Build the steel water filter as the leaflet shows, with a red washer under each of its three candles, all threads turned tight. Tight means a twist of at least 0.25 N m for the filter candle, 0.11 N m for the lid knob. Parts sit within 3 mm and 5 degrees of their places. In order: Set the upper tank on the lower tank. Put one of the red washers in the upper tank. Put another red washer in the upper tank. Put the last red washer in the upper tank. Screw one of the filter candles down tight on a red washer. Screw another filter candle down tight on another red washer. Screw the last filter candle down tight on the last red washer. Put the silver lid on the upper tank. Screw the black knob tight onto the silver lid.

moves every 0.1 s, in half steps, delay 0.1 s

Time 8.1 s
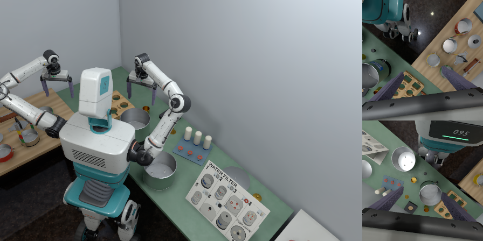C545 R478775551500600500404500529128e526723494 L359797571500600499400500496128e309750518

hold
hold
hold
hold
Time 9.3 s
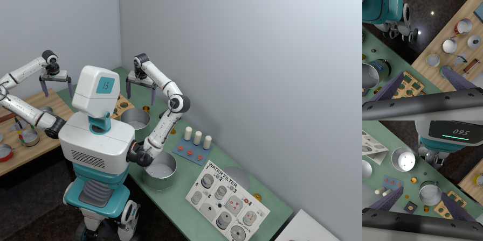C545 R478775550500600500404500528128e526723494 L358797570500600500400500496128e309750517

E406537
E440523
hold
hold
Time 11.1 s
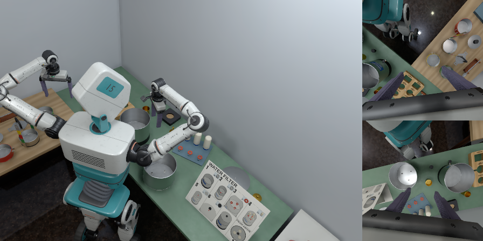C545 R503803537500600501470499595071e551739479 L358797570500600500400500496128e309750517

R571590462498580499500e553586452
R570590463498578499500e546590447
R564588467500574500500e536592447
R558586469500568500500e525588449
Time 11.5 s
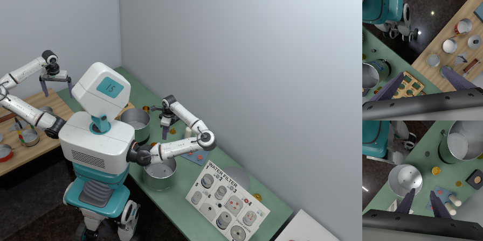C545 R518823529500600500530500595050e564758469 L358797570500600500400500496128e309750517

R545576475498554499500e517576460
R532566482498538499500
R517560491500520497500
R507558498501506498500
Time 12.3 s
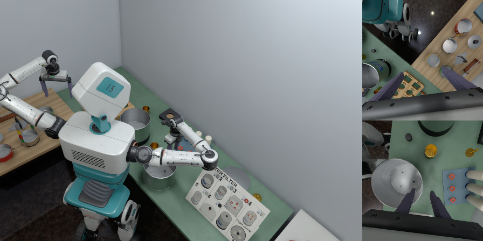C545 R529851523500600500568500573050e568778459 L358797570500600500400500496128e309750517

hold
hold
R497516500
R497536500e501514508
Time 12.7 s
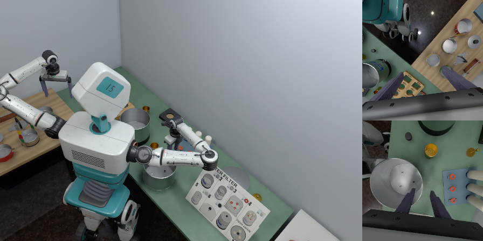C545 R529852523500600500568500573050e568778459 L358797570500600500400500496128e309750517

R498550499e501516508
R500556500e501512508
R499556502e503514510
R497554500e503518510
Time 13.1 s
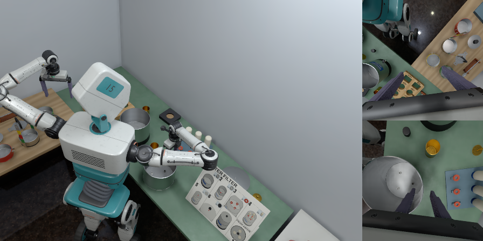C545 R529864523500600500568500573050e568781461 L358797570500600500400500496128e309750517

R500544500
R500530500
R500516500
hold
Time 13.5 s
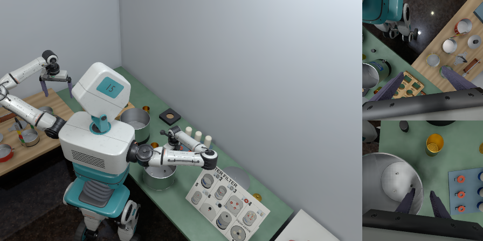C545 R528872523500600500568500573050e568783463 L358797570500600500400500496128e309750517

hold
R500498500500500500460
R500498500500500500460
R500500500500500500460
hold
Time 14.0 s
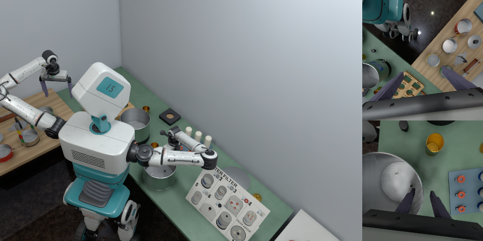C545 R529872523500600500568500573050e568783463 L358797570500600500400500496128e309750517

R498500499500500500469
hold
R500500500
hold
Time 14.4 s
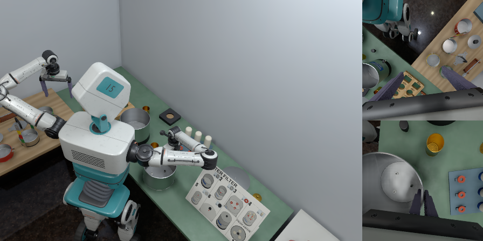C545 R528872523500600500568500573010e568783463 L358797570500600500400500496128e309750517

hold
hold
hold
hold
R500482500
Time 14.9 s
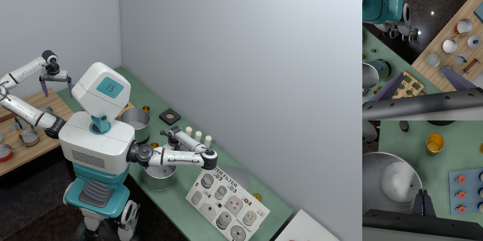C545 R529872523500600500568500573003e569783463 L358797570500600500400500496128e309750517

R499462502
R485436509
R472420516
R459414526499500502500
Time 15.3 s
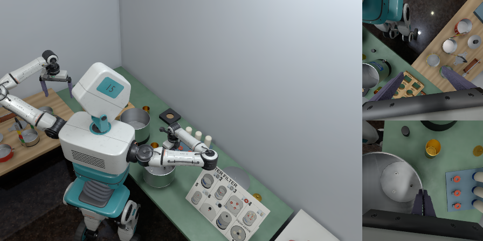C545 R527863524501600501568499573003e568782462 L358796570500600500400500496128e309750517

R452418531500500500500
R447426535501500498500e488448567
R442432538
R441434540500500500500
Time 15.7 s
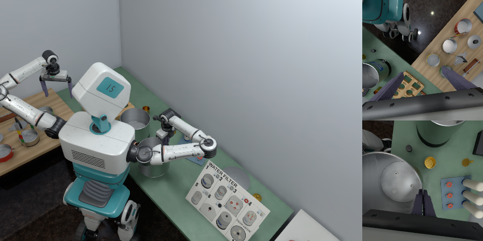C545 R516846531503600502568496573003e567774474 L358797570500600500400500496128e309750517

R439436541
R437438542502500501500
R435440543502500501500
R434444545502500501500
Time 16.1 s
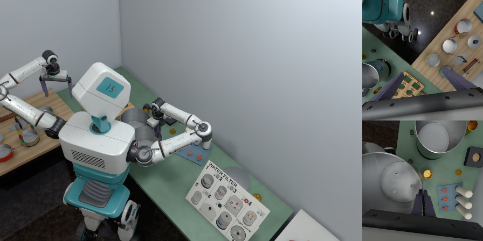C545 R503833540504600504569495573003e561763490 L358797570500600500400500496128e309750517

R431448545500500500500
R430450547500500500500e443458562
R429454548502500501500e440460557
R429460548502500501500e441470553
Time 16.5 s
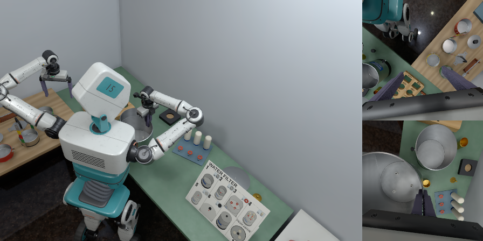C545 R488822551506600505569493572003e549753505 L358797570500600500400500496128e309750517

R432470548e436478552
R441488543
R453504534500500503500
R473518522
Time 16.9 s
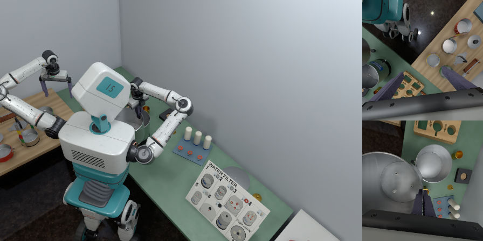C545 R474818561506600506569491572003e535748517 L358797570500600500400500496128e309750517

R489522511
R496514502
hold
hold
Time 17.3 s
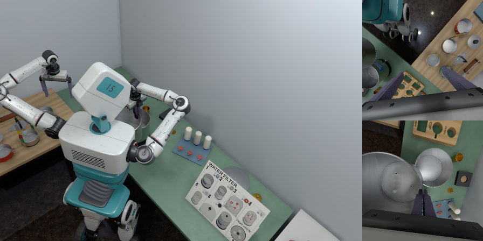C545 R472822563506600507569491572003e532750520 L358797570500600500400500496128e309750517

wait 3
R500496497495500503500
hold
R498496499498500503500
R498496499
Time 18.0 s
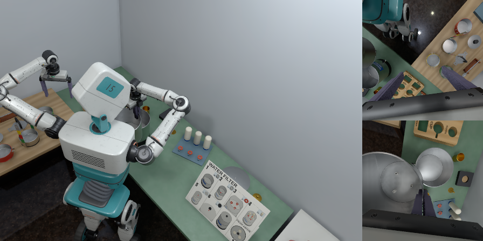C545 R472822563506600505568492572003e532750520 L358797570500600500400500496128e309750517

hold
R502496507
R505498522
R508498542
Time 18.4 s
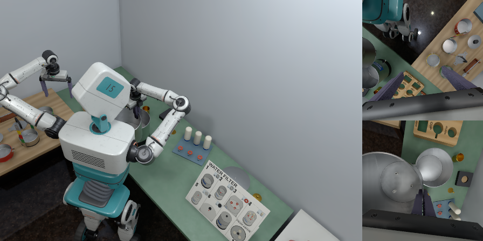C545 R472822564506600506568492572003e532750520 L358797570500600500400500496128e309750517

R513498558
R515498568
R517498572
R517498572
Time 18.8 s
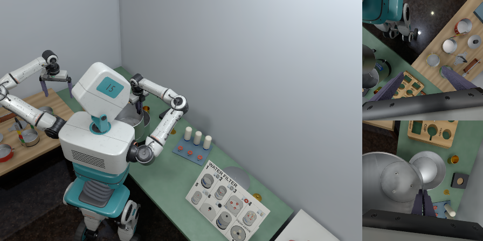C545 R475822576506600505568492573003e529753524 L358797570500600500400500496128e309750517

R516498574499500504500
R514500572
R515500568
R515502562
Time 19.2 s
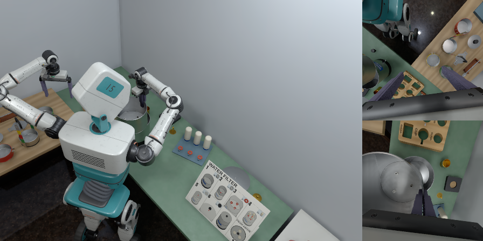C545 R478822592505600505568493573003e523757530 L358797570500600500400500496128e309750517

R511502554
R508500542
R506498531
R504500518
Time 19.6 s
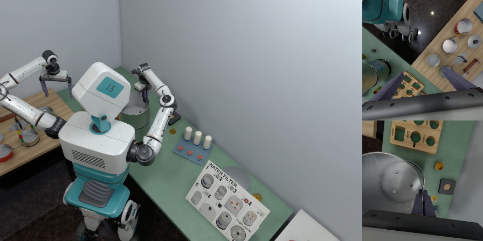C545 R481824604505600505569493572003e515761535 L358797570500600500400500496128e309750517

R501504506
R500506500
R500508497
R498508496
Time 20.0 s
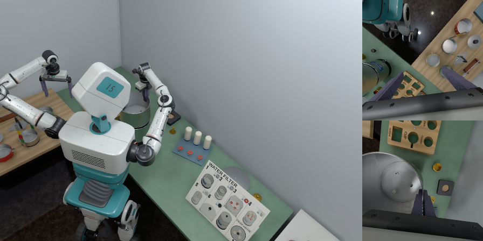C545 R482825607505600506568492572003e513763536 L358797570500600500400500496128e309750517

R497506495495500503500
R497504495492500507500
R498506496492500507500
R500508500494500508500
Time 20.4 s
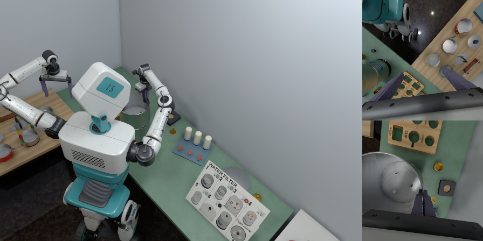C545 R481828606504600504569495573003e513764536 L358797570500600500400500496128e309750517

R502510501494500508500
R502510501492500507500
R502506501
R502504501496500505500
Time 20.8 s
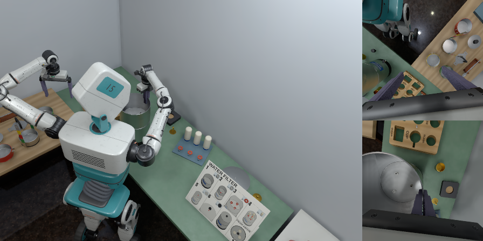C545 R482830607500600501569499573003e511767538 L358797570500600500400500496128e309750517

R501504498
hold
hold
hold
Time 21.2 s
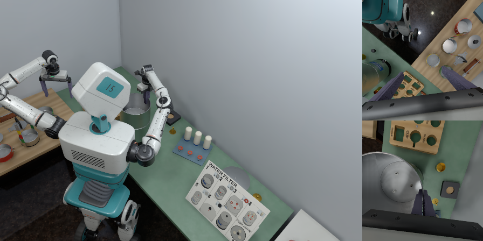C545 R482831607500600500569500573003e511768538 L358797570500600500400500496128e309750517

R500496500498500503500
hold
hold
hold
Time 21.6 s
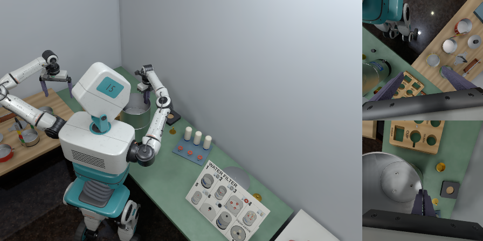C545 R482831608500600500569500573003e511768538 L358797570500600500400500496128e309750517

R498500499500500500529
hold
hold
hold
